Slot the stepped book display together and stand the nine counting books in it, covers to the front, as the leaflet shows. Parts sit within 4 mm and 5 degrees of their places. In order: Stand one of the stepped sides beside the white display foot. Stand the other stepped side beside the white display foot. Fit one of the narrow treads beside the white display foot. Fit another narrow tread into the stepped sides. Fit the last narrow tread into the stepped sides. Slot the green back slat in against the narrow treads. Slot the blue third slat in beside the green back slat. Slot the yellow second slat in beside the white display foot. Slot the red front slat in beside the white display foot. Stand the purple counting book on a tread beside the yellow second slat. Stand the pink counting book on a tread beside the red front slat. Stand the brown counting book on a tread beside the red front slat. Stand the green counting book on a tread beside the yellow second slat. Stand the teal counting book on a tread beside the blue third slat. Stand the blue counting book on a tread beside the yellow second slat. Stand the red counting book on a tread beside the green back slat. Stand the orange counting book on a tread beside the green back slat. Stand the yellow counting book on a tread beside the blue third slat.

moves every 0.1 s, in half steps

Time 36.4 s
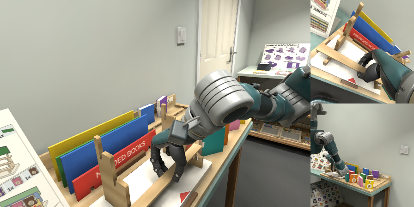C520 R502575329500600497425502567021t514528625i524564626m506565625r490542556l478542550e587548360

R501504498
Rt503512496i498492497m500495498r499501499
hold
hold
hold
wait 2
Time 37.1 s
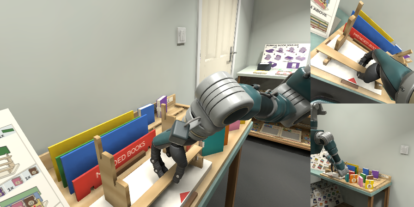C520 R502576329500600496425502566021t515528624i524564625m506565625r489543556l478542550e588548360

R501500498
hold
R501502498
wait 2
Rt502509498i499494499m500497499
R501500498499500502500t501503500i500498500m500499500
Rt500499500i500501500m500501500
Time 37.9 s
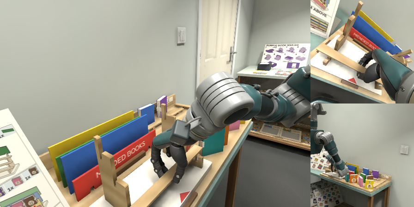C520 R502576329499600496425502566022t515527624i524564626m506565625r489543556l478542550e589548360

R501500498500500500500t500499500
Rt500498500i500502500m500502500
R501496498t500498500i500502500m500503500
R501492498t500496500i500504500m500504500
R501486498t500497500i500505500r500499502l500499501
R502470501r500499504l500499503
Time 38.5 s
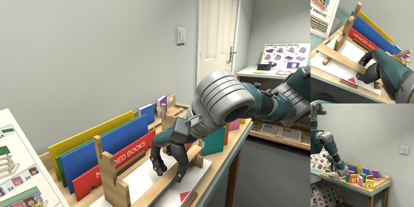C520 R503575329499600496425502566031t514523624i524569626m506569625r490543556l478542550e588548360

R504452506m500502501r500498507l501498506
R514430525l501499504
R524414544499502497500t501498500i500502500m500503501r500500503e490478535
R531408564499508497500m500502500r500500502l500500502e495474545
R534414576499514497500r500500502e504474545
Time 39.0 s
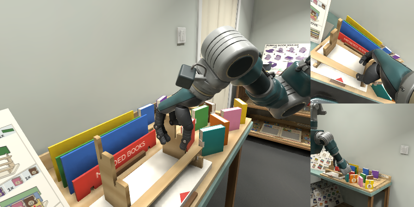C520 R507556339500600495427503568036t515521624i524572626m506572626r490541562l478540556e587544367

R542432590499524497500e517474543
R545448599501534498500r500500502l500500502e526442581
R546468606501544498500e535408613
R546482613503550499500e545398608
R545496615501556498500r500499501l501500501e553418579
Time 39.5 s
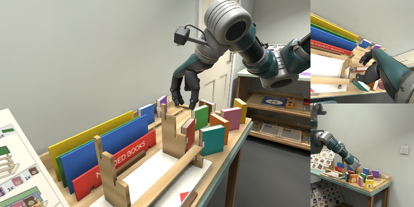C520 R518544366499600496453503588037t515521624i524573626m506573625r490541565l478540559e595527388

R546504613501558498500e552438553
R544512612501558498500e554460532
R544516612503556499500l500499500e552478516
R544520612502552501500e548486508
R544524612503548499500e545488507
